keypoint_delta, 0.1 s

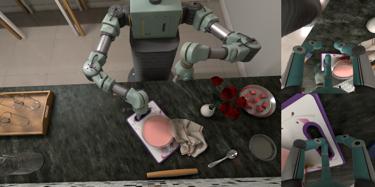R -35 974 247, 1 100 -1, 28 0 96, 19, tips 0 -16 142, 22 16 146, -8 -7 142. L 192 798 395, 0 100 1, 95 0 -32, 35, tips 0 26 147, 22 -13 146, -22 -13 146. Base. Camera 1899, -4 93 36, 100 4 0

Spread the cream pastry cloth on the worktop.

R460504501506501515493500488t500510495i476480485m522499487 L497505469505499498497500501t500500499i500500500m500500500 B500500500
